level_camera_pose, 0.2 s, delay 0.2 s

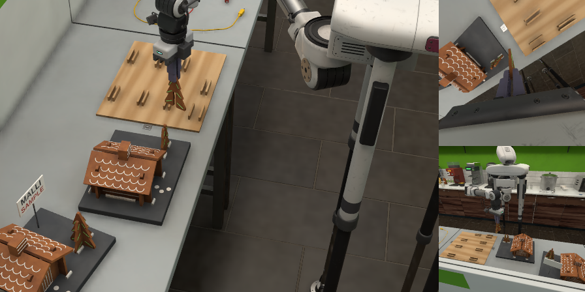R -88 1166 1498, 1 100 0, 57 0 82, 6. Base. Camera 1383, 2 69 73, 100 -3 0
R478792624501600500557500582006 B500500500

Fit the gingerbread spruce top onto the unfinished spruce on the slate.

R473788611501600500530500595006
